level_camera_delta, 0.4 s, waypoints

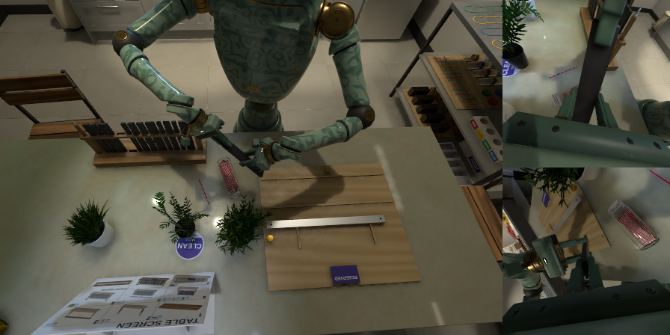R -68 744 497, 65 74 -19, -70 67 23, 9. L -6 813 479, -70 68 20, 27 0 96, 33. Base. Camera 1013, 2 88 48, 100 -2 0

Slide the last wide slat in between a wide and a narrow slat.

R500500500500500500491 L499500500499500501517 B500500500
